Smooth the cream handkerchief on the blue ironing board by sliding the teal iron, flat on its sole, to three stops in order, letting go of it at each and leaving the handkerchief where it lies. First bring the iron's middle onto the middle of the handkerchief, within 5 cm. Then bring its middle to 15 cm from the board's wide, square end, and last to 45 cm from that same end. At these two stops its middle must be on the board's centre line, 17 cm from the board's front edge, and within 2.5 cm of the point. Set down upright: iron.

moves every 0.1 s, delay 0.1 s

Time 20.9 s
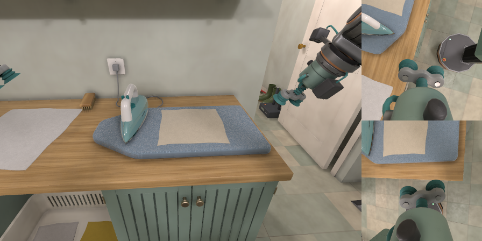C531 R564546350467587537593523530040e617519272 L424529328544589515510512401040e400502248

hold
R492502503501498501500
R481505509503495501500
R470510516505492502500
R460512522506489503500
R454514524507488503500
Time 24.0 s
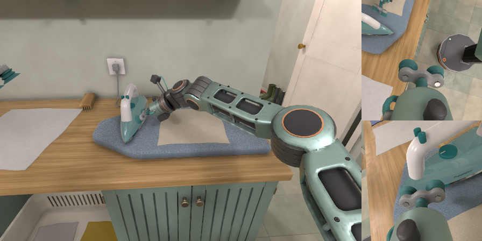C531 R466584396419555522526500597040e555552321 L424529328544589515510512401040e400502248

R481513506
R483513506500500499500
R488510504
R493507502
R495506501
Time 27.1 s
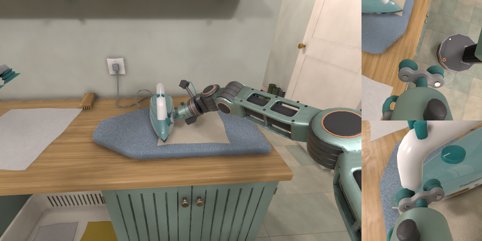C531 R497589398419555522525497597000e581552319 L424529328544589515510512401040e400502247

R536502499497500499500
R535503499
R534502499
R529501499497499499500
R524500499
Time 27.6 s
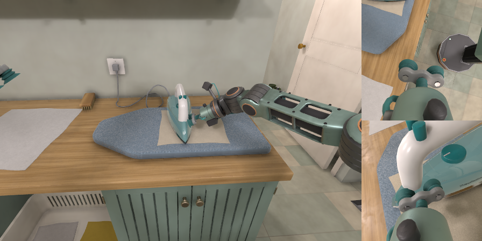C531 R515590398419555523525498597000e593552316 L424529328544589515510512401040e400502248

R516500499
R510500499
R505500499
R502501499497499499530
hold
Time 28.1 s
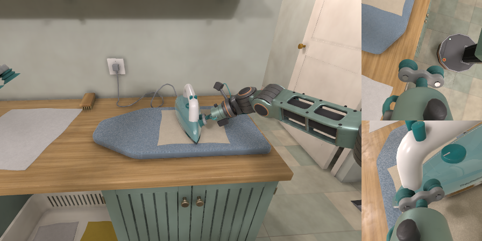C531 R520590398419555522525498597000e596552315 L424529328544589515510512401040e400502248

hold
hold
hold
hold
hold
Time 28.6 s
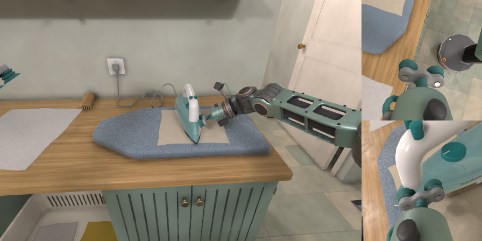C531 R520590398420556520525500597040e595552315 L424529328544589515510512401040e400502248

hold
R501499500 L500500500
R505496499
R510492498
R515489496
R517489496
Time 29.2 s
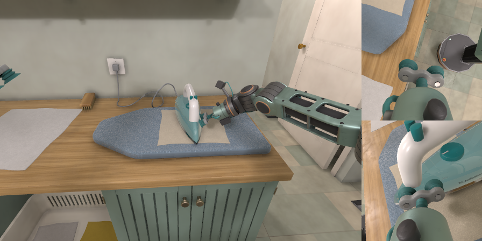C531 R523588397420556520525500597040e597550313 L424529328544589515510512401040e400502248

R510492497
hold
R500500500
hold
R499500500500500500460
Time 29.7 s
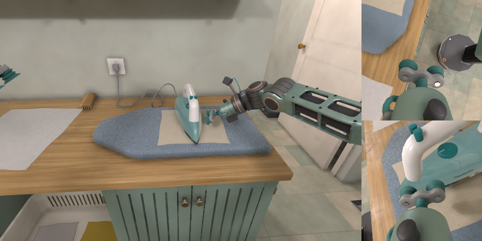C531 R527585396420556520525500597040e599549312 L424529328544589515510512401040e400502248

R494503501500499499500
R488506502500498499500
R485508503500497499500
R486508504500497499500
R490507502
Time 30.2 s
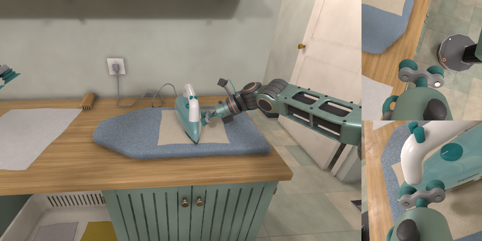C531 R522588397420557517521500598000e593551315 L424529328544589515510512401040e400502248

R493506501
R494506501
R494506501
R496504500
hold
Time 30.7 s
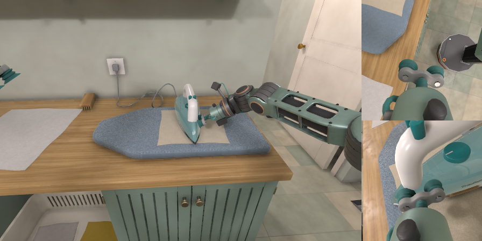C531 R518591398420557518521500598000e592552316 L424529328544589515510512401040e400502248

R499500500
R500498500
R506498500
R514498500
R524498500
